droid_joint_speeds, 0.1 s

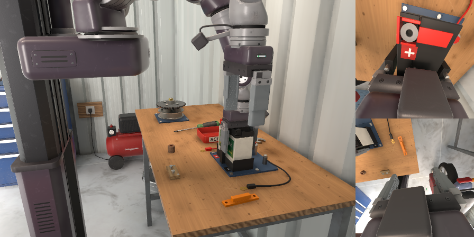R joints 27 16 30 124 0 10 -27, 297 -309 258, 0 0 -100, 0 -100 0, 94. L joints -38 72 14 71 -3 24 130, 415 -85 70, 0 2 -100, 100 0 0, 82. Torso joints 883. Base. Camera 63 -733 395, 23 92 -31, 97 -24 -1

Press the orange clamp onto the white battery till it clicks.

[0.01, -0.01, 0.00, 0.01, 0.01, 0.00, -0.01, 0.00, 0.00, -0.03, 0.00, 0.02, 0.00, 0.01, 0.00, 0.13, -0.001, 0.000, 0.000, 0.00]
